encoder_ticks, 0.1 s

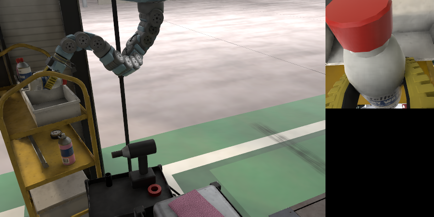R joints 97 16 -28 24 -56 -34 161, 209 -698 1134, -6 -64 -76, 98 9 -15, 56. Torso joints 292. Base. Camera 1531 -939 1590, -73 52 -44, 59 81 -2
3147,2234,1730,2321,1412,1660,3875,56,292,0,0,2048

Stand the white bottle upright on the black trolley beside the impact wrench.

3041,2225,1742,2355,1330,1669,3755,47,292,0,0,2048
